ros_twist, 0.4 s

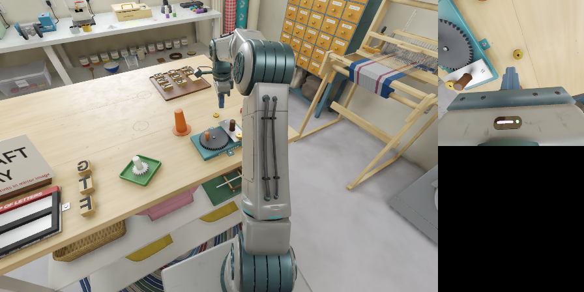R 626 -157 73, 0 0 -100, 98 -22 0, 0. Base. Head -23 47. Camera -18 120 568, 63 -26 -73, -38 -92 0

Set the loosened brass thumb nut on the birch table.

twist: {linear: {x: 0.002, y: 0.001, z: -0.001}, angular: {x: -0.01, y: 0.00, z: -0.22}}
gripper: {position: 0.040}
cmd_vel: {linear: {x: 0.000, y: 0.000}, angular: {z: 0.000}}
head: {pan: 0.00, tilt: 0.00}
